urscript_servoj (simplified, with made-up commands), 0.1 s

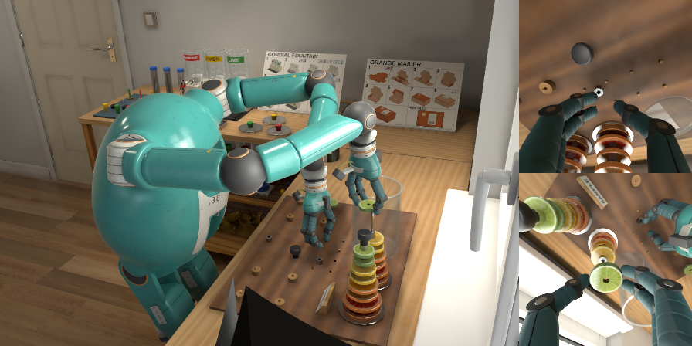R joints 104 38 -68 72 -86 89 97, 568 -39 239, 9 13 -99, -75 66 1, 42, tips 0 -30 145, 12 29 147, -12 29 147. L joints 104 42 -96 107 85 -61 -28, 436 14 77, 13 -12 -98, 46 89 -5, 22, tips 0 20 146, 12 -19 147, -12 -19 147. Torso joints 467. Base. Camera 743 -1146 880, -34 83 -44, 93 35 -6
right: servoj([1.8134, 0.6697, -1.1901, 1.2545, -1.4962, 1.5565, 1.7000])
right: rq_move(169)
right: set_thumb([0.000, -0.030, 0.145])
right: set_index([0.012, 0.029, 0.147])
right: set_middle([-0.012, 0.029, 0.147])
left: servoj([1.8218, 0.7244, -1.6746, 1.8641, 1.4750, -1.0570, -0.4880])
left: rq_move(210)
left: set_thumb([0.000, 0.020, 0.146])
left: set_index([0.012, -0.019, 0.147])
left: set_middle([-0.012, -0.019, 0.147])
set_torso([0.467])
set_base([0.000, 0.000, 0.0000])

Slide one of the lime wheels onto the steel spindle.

right: servoj([1.8199, 0.6412, -1.1945, 1.2037, -1.5058, 1.5490, 1.6745])
right: rq_move(199)
right: set_thumb([0.000, -0.027, 0.145])
right: set_index([0.012, 0.027, 0.146])
right: set_middle([-0.012, 0.027, 0.146])
